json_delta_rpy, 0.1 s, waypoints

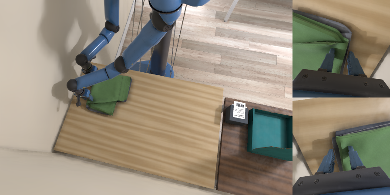R 454 -66 59, -6 7 -100, -66 74 10, 40. L 586 49 58, -6 8 -100, 65 -76 -10, 37. Base. Camera 516 648 1280, -19 -27 -94, -78 63 -2

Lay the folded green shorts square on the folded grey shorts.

{"right": {"position": {"x": 1.3, "y": -0.6, "z": -0.4}, "rotation": {"roll": -0.5, "pitch": -0.2, "yaw": 0.0}}, "left": {"position": {"x": 1.0, "y": -2.4, "z": 0.2}, "rotation": {"roll": 0.2, "pitch": 0.2, "yaw": 0.0}}, "base": {"forward": -0.3, "left": 0.3, "turn_left": 0.0}}
